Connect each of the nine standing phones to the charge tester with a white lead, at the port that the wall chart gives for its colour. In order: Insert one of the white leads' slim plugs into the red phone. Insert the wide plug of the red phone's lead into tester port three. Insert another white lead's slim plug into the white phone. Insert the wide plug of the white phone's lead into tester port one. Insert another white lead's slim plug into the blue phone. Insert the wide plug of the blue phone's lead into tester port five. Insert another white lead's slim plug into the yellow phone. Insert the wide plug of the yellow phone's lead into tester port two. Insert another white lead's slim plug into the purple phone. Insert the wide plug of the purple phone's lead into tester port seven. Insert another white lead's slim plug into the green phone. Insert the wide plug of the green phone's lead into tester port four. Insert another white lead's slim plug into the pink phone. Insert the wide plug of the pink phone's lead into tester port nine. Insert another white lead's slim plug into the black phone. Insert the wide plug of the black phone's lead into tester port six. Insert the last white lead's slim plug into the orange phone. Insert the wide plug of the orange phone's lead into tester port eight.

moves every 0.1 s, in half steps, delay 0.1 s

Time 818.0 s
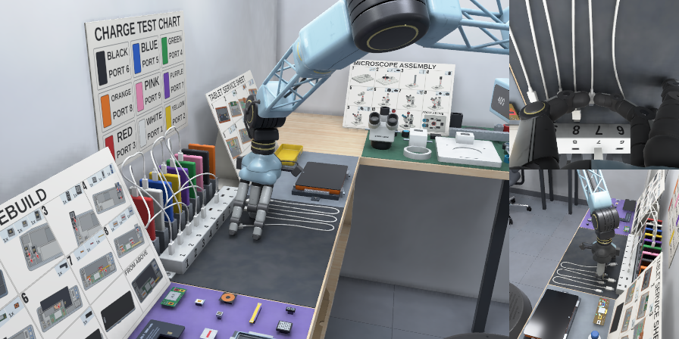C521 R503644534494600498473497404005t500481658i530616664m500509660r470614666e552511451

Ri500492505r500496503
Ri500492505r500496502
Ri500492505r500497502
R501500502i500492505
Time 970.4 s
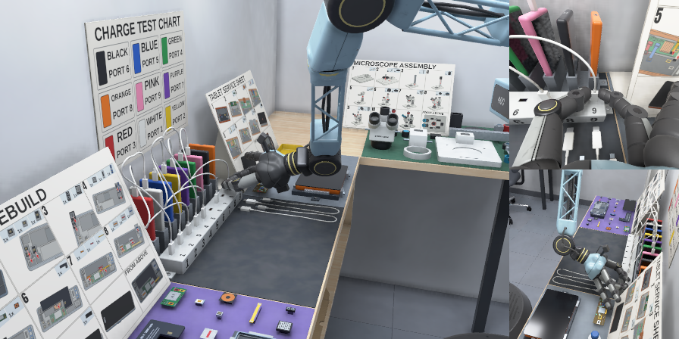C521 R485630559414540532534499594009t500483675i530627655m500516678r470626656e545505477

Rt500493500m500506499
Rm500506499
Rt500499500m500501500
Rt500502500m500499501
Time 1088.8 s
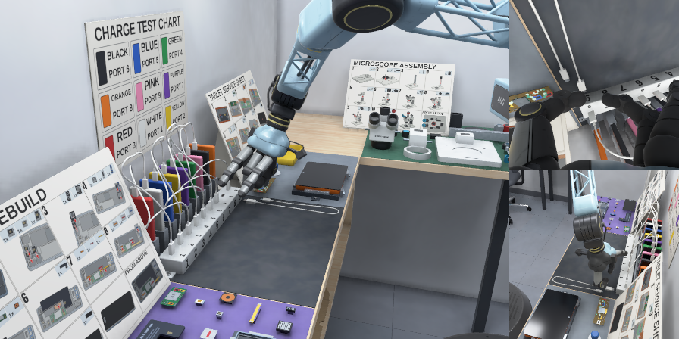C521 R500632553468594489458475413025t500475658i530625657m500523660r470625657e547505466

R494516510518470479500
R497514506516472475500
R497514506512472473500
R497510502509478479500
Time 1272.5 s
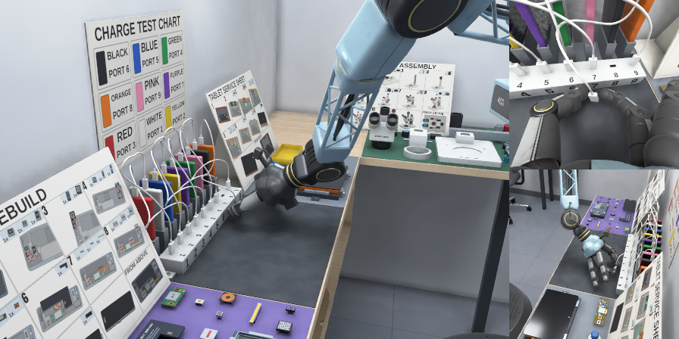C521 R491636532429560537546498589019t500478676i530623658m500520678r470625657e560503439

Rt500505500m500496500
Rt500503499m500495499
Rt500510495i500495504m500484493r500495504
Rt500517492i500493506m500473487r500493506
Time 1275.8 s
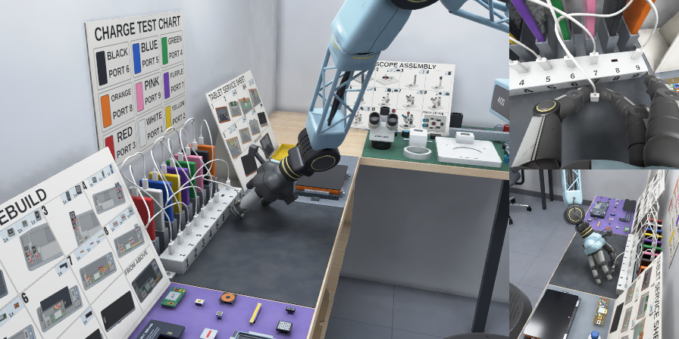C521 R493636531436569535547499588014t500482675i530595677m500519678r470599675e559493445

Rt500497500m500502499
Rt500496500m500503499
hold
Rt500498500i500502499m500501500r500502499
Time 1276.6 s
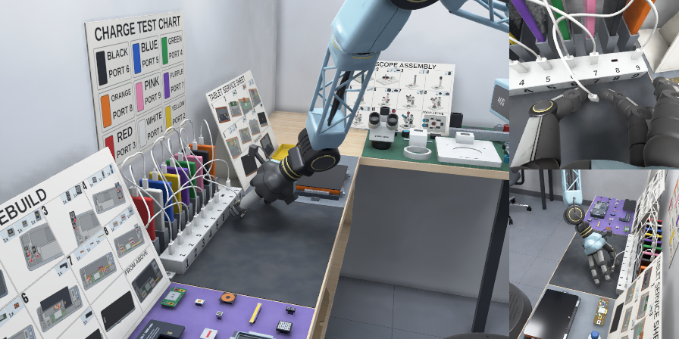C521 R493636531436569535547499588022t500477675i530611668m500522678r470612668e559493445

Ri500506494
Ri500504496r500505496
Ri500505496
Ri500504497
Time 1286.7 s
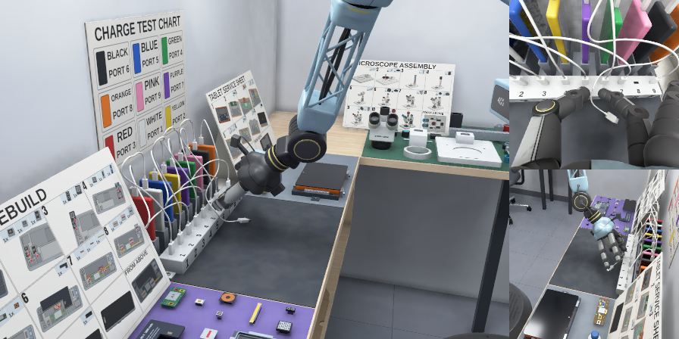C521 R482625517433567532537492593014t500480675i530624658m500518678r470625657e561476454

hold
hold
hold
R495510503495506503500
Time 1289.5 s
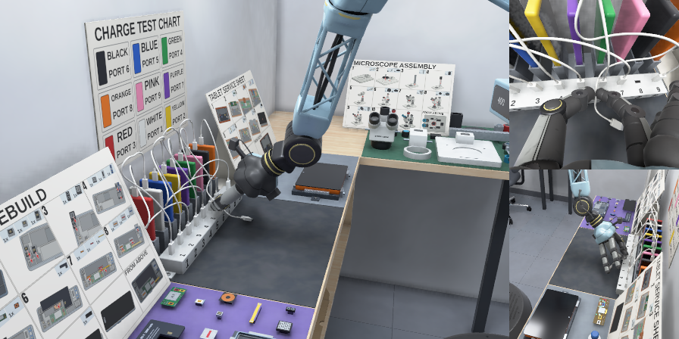C521 R481626521433566533542497591000t500489676i530625657m500512678r470625657e559477458

R520476555500520509500e502498496
R513486555498526505500e501504493
R509496552497528499500
R505504541495526496500
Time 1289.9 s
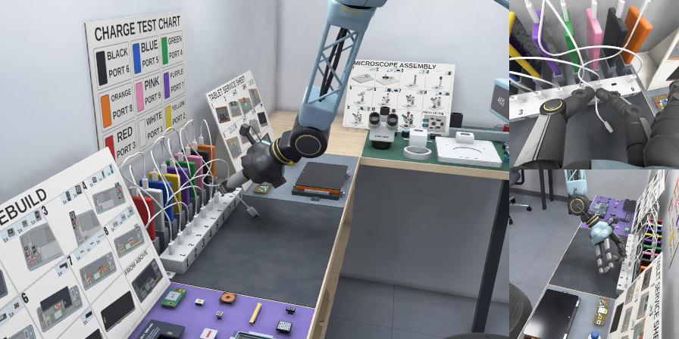C521 R485621532434562542553499585000t500489676i530625657m500512678r470625657e560475459

R501506530494520494500
R502508524496518493500
R500508525495518491500
R501512530492520491500
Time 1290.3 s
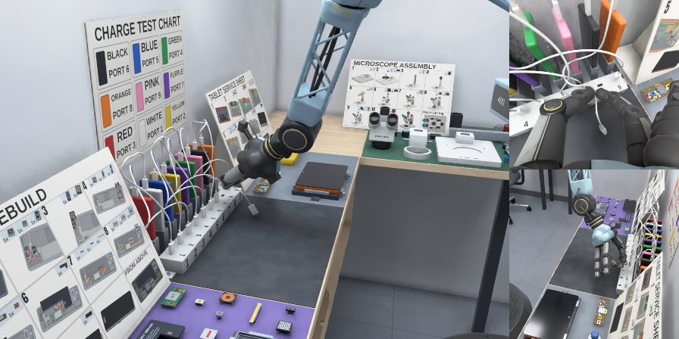C521 R486622539444566549566500575000t500489676i530625657m500512678r470625657e559477458

R503514533490520490500
R501510522493512492500
hold
R502500499499502498500
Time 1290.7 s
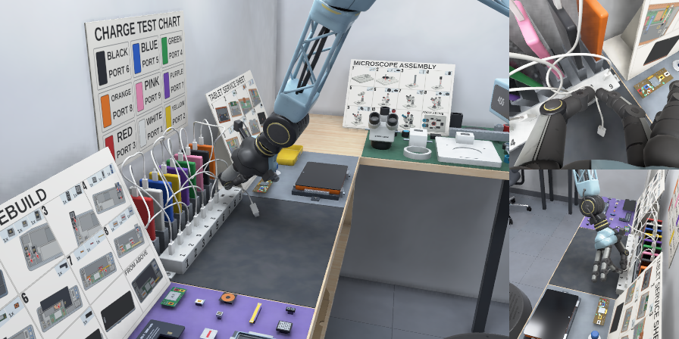C521 R486625545455573551575500566000t500489676i530625657m500512678r470625657e558478460

hold
hold
hold
R498494504504490502500
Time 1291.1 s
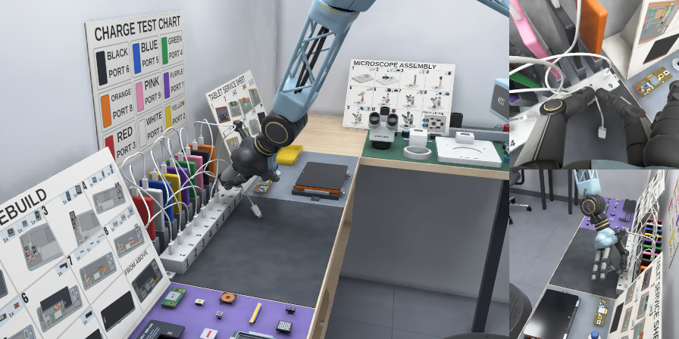C521 R486625545455573552576500566000t500489676i530625657m500512678r470625657e558479459

R493488508507482508500
R493484511508478509500
R491486508507478508500e495486540
R491490508507480508500e493494536
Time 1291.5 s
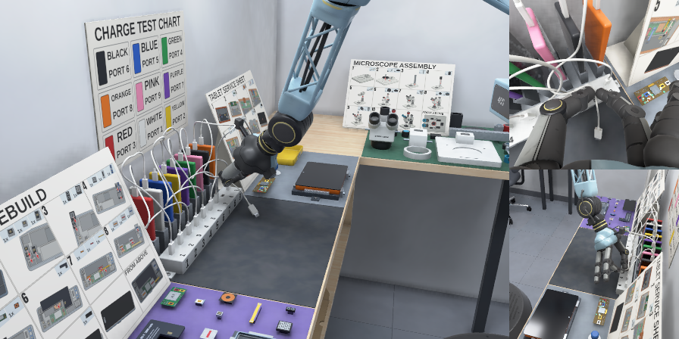C521 R485623546447569549568500573000t500490676i530625657m500512678r470625657e557475466

R491496508505482509500e490496540
R490498510505482509500e489500541
R492500509504482507500e488504536
R495502503503488505500
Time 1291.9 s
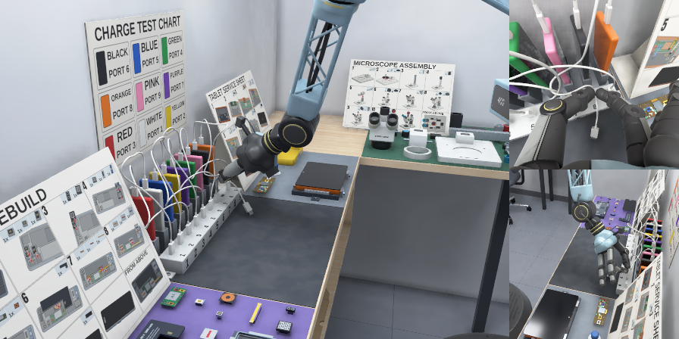C521 R483621548437564544557499582000t500490676i530625657m500512678r470625657e555475473

R498504504
R500504500
R500502500
hold
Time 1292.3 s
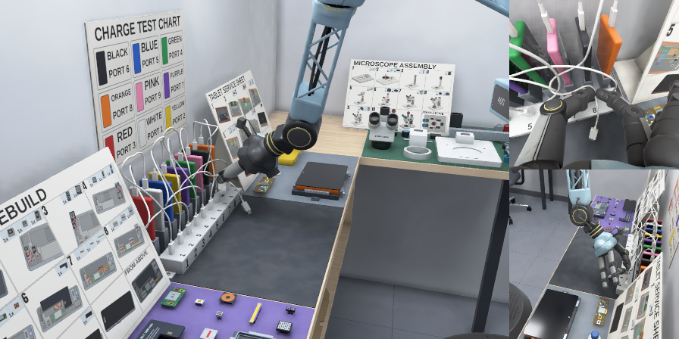C521 R482622548433562542553499585000t500490676i530625657m500512678r470625657e554476476

hold
hold
Rt500496499m500508500
Rt500494500
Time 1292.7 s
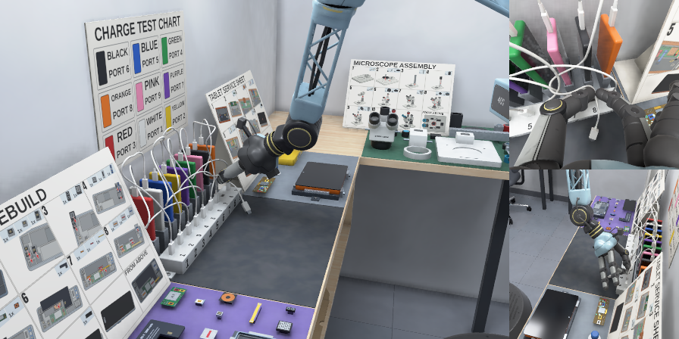C521 R482622548433562542553500585000t500490676i530625657m500512678r470625657e554476476

hold
hold
Rt500498500
hold
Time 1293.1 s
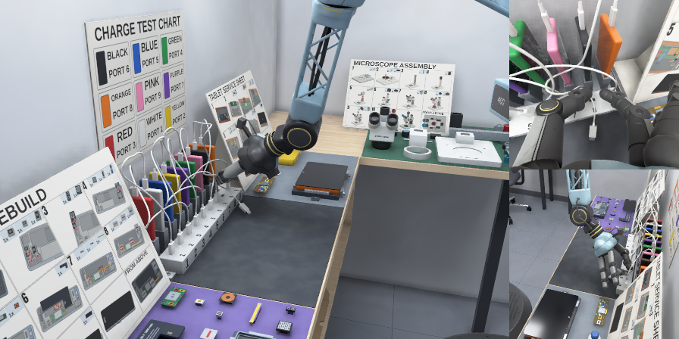C521 R482622548433562542553500585013t500484676i530625657m500520678r470625657e554476476

hold
hold
hold
hold
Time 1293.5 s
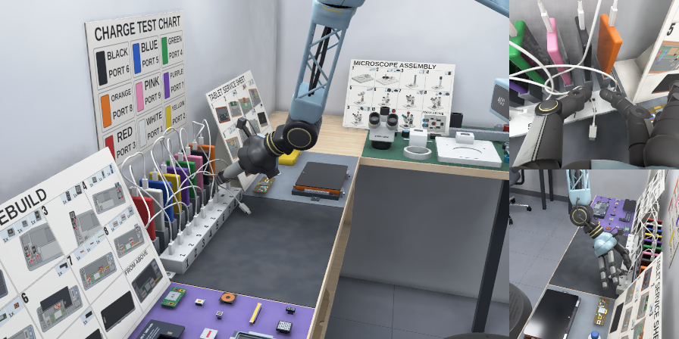C521 R482622548433562542553500585013t500484676i530625657m500520678r470625657e554476476

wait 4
R504498500
R510494497
R513492495
R518492495499500498500
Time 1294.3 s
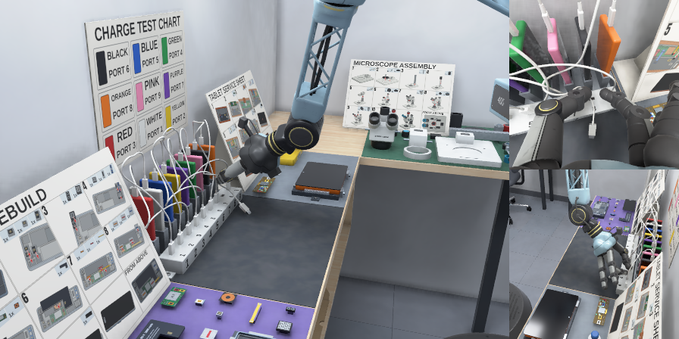C521 R483621548433562542553500585013t500484676i530625657m500520678r470625657e554475475

R522496494491500489500
R524500493485500478500
R527504491483502473500
R527508487483502473500
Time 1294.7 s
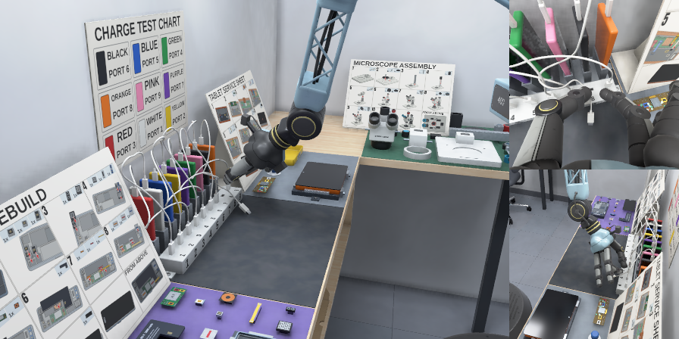C521 R488621547440571538553500585013t500484676i530625657m500520678r470625657e557469480

R517504490489502481500
hold
R502500499
hold
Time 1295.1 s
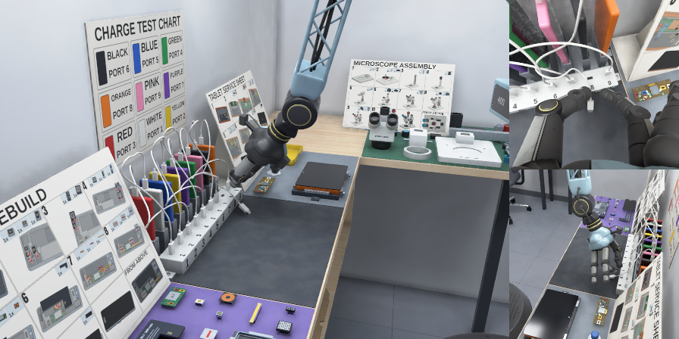C521 R491622545448579534554499584013t500484676i530625657m500520678r470625657e559463486

hold
R504508495492500491500t500494500
R508514491487498482500t500491500m500503500
R509516492485498478500
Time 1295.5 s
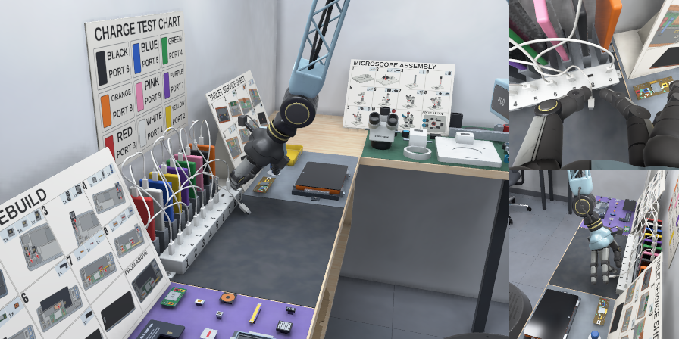C521 R492623544452582531554500584016t500482676i530625657m500520678r470625657e559462488

R507516492484498477500
R504516491484498477500
R504518495484496477500
R503518496484496477500
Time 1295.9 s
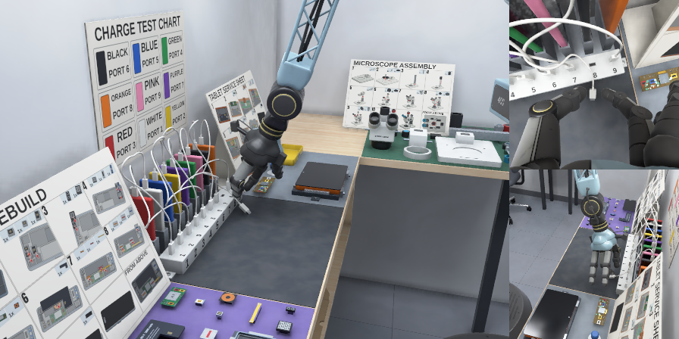C521 R494627542466591522553500585025t500475676i530625657m500523678r470625657e560459500

R499518498484498477500
R497518499484498477500
R497518502485498478500
R498510504490498487500
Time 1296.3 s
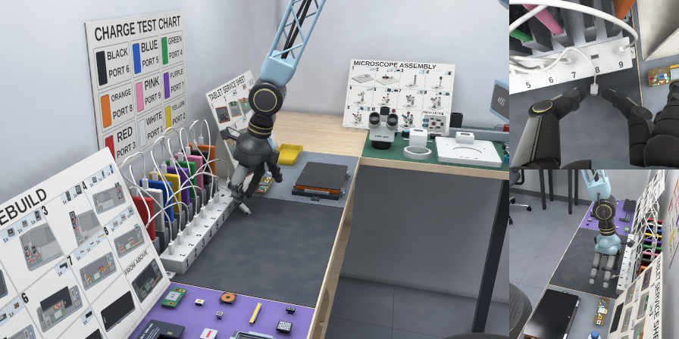C521 R494631541482598512551500586025t500475676i530625657m500523678r470625657e559462514

hold
hold
hold
hold
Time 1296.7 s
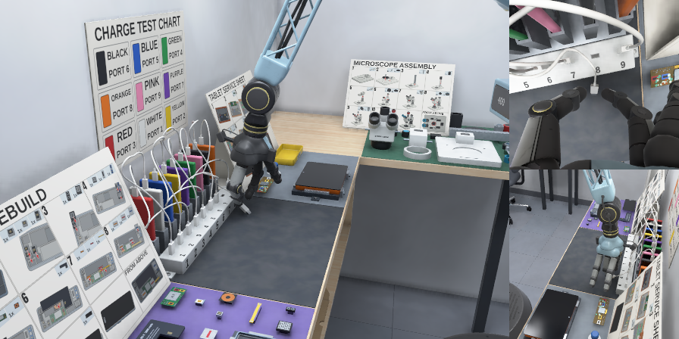C521 R494632541485599509551500586025t500475676i530625657m500523678r470625657e559464519

R498512501
R497522502
R495524503
R495516503
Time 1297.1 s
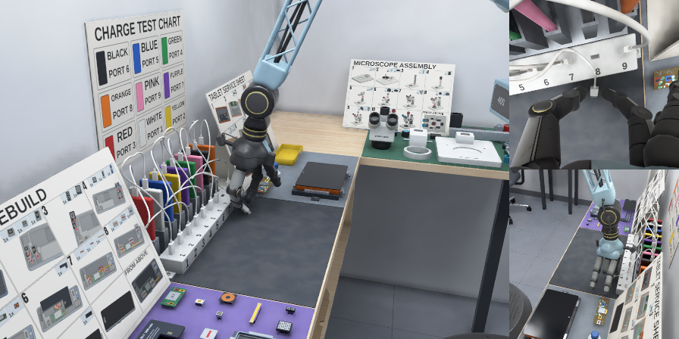C521 R493635542485599508551500586025t500475676i530625657m500523678r470625657e558466519

R498510501
R498506501
hold
R500500500
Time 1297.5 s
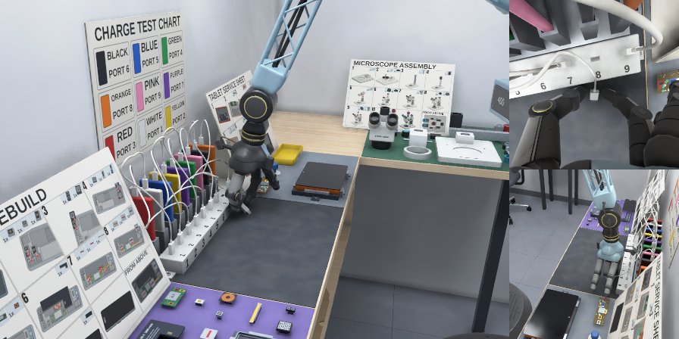C521 R493637542485599508551500586025t500475676i530625657m500523678r470625657e556468520

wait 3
Rt500504500m500496500
R499502503t500505500m500495500
Rt500505500m500495500
Rt500505500m500495500
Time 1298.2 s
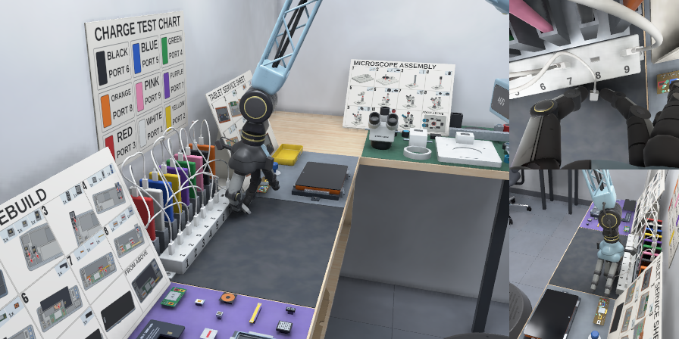C521 R493638542485599509551500586019t500478676i530625657m500520678r470625657e556468520

R500498500t500505500m500495500
Rt500505500m500495500
Rt500504498i500499501m500493497r500499501
Rt500511495i500495505m500482492r500496503
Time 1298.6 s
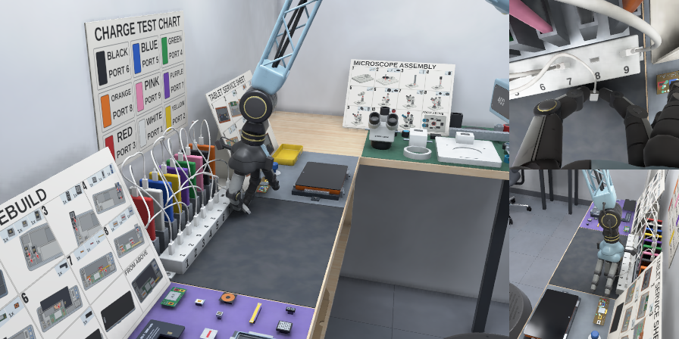C521 R493638542485599508551500586013t500481677i530625657m500517679r470625657e556468520

Rt500518491i500493506m500471485r500492507
Rt500520491i500493506m500470484r500492507
Rt500520491i500492506m500469484r500492506
R500498500i500492506r500492506
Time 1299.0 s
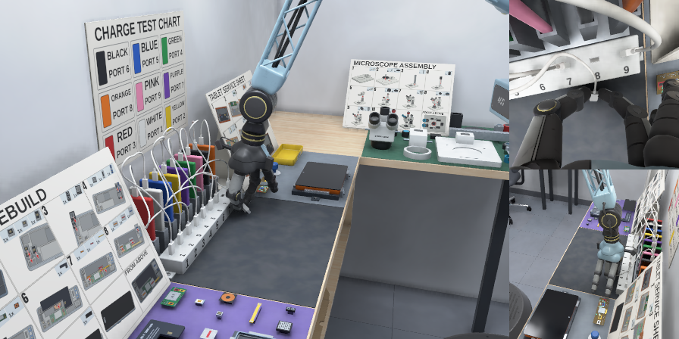C521 R493638542485599508551500586010t500483675i530618663m500516678r470618663e556468520

R500494500i500492506r500492505
R502488499i500492505r500492505
R503478498i500492505r500492505e512482505
R506472499i500493504r500492505
